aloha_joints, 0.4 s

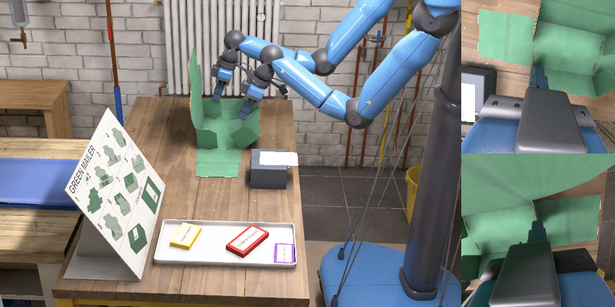R joints 3 28 82 0 -94 0, 655 -240 89, 29 -1 -96, -4 -100 0, 0. L joints -29 22 98 -10 -98 22, 569 -16 127, 39 -3 -92, -6 -100 1, 0. Torso joints 744. Base. Camera 640 1734 1008, -2 -86 -51, -100 2 0
[-0.509, 0.381, 1.707, -0.168, -1.718, 0.392, 0.00, 0.045, 0.490, 1.434, 0.003, -1.633, -0.004, 0.00, 0.744, 0.000, 0.000, 0.000]

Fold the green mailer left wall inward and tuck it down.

[-0.485, 0.341, 1.707, -0.161, -1.693, 0.378, 0.00, 0.046, 0.497, 1.396, 0.004, -1.617, -0.004, 0.00, 0.744, 0.000, 0.000, 0.000]
